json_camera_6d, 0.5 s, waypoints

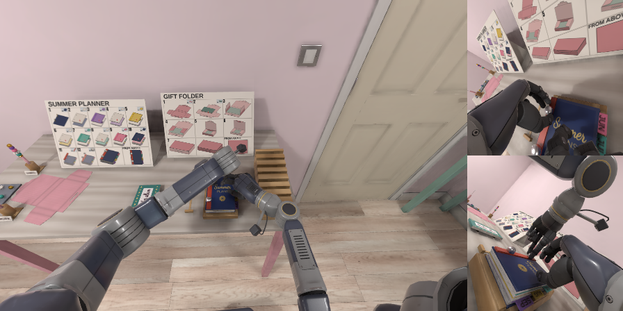R -22 118 714, -59 10 80, -49 -84 -26, 23, tips 15 28 124, 24 66 126, 6 66 125, -10 40 66, -21 39 60. L -94 98 744, 0 71 71, 73 49 -49, 20, tips 15 -30 124, 24 -65 125, 7 -64 125, -10 -40 66, -21 -39 60. Base. Camera 663, 0 -71 -70
{"right": {"position": [-0.022, 0.118, 0.714], "rotation": [-0.645, 0.539, -0.541, -0.485, -0.836, -0.255], "gripper": 0.023, "thumb": [0.015, 0.028, 0.124], "index": [0.024, 0.066, 0.126], "middle": [0.006, 0.066, 0.125], "ring": [-0.010, 0.040, 0.066], "little": [-0.021, 0.039, 0.060]}, "left": {"position": [-0.094, 0.098, 0.744], "rotation": [0.687, -0.513, 0.515, 0.727, 0.485, -0.486], "gripper": 0.020, "thumb": [0.015, -0.030, 0.124], "index": [0.024, -0.065, 0.125], "middle": [0.007, -0.064, 0.125], "ring": [-0.010, -0.040, 0.066], "little": [-0.021, -0.039, 0.060]}, "base": [0.000, 0.000, 0.000]}

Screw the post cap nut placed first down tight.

{"right": {"position": [-0.021, 0.122, 0.717], "rotation": [-0.646, 0.539, -0.541, -0.490, -0.836, -0.248], "gripper": 0.037, "thumb": [0.014, 0.015, 0.125], "index": [0.024, 0.066, 0.125], "middle": [0.006, 0.066, 0.125], "ring": [-0.010, 0.040, 0.065], "little": [-0.021, 0.039, 0.060]}, "left": {"position": [-0.094, 0.099, 0.746], "rotation": [0.686, -0.508, 0.521, 0.727, 0.480, -0.490], "gripper": 0.013, "thumb": [0.015, -0.032, 0.124], "index": [0.024, -0.059, 0.125], "middle": [0.007, -0.057, 0.125], "ring": [-0.010, -0.041, 0.066], "little": [-0.021, -0.039, 0.059]}, "base": [0.000, 0.000, 0.000]}
